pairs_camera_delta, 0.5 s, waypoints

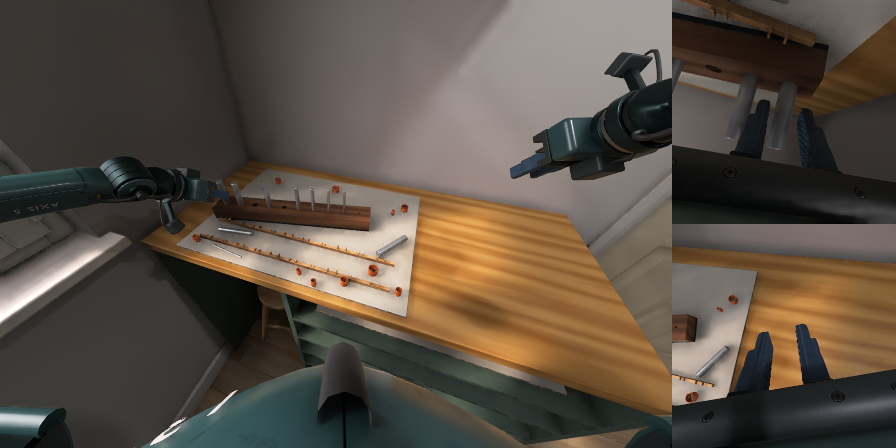R 335 -93 391, -2 14 99, 100 -3 2, 25. L -311 -79 591, 22 -1 98, -97 -13 22, 29. Base. Head 1 42. Camera 417, 0 -74 -67

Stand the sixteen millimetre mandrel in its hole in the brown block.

R: position x=-143 y=+19 z=+36 rotation rx=+1.2 ry=-15.9 rz=-13.7 | L: position x=-15 y=-9 z=-81 rotation rx=-11.3 ry=-3.4 rz=-49.8 | base forward=+0 left=+0 turn_left=+0.1 | head pan=+0.7 tilt=+0.0
